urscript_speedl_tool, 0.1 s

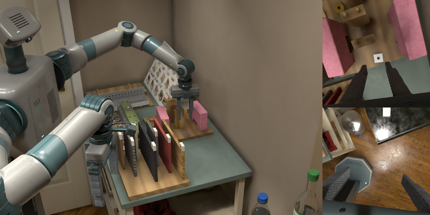R -184 767 868, 0 100 0, -19 0 -98, 128. L 80 1021 1646, -1 100 0, 99 1 14, 45. Base. Camera 1146, -2 51 86, 100 4 0

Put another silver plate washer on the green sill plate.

speedl(in_tool([-0.003, -0.001, -0.001, 0.00, 0.00, 0.00]), a=5) # right
rq_move(0) # right
speedl(in_tool([-0.004, 0.008, 0.135, 0.00, 0.00, 0.00]), a=5) # left
rq_move(166) # left
set_base([0.000, 0.000, 0.00])
